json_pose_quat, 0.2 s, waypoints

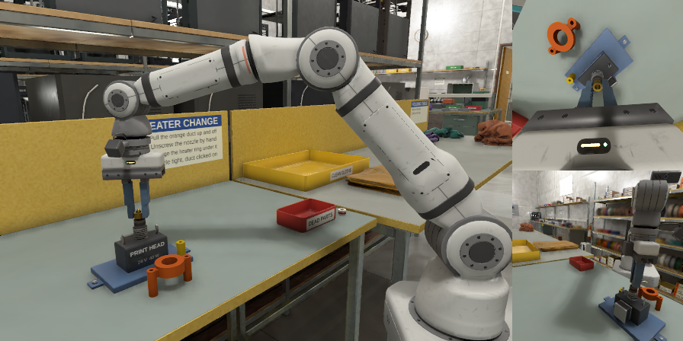R 683 -8 126, 0 0 -100, 97 23 0, 17. Base. Camera 353 624 358, 13 -97 -22, -99 -13 -1
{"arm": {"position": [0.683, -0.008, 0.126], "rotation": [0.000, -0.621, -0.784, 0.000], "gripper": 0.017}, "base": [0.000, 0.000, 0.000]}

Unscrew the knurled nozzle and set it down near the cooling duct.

{"arm": {"position": [0.682, -0.008, 0.147], "rotation": [0.001, -0.622, -0.783, -0.001], "gripper": 0.000}}
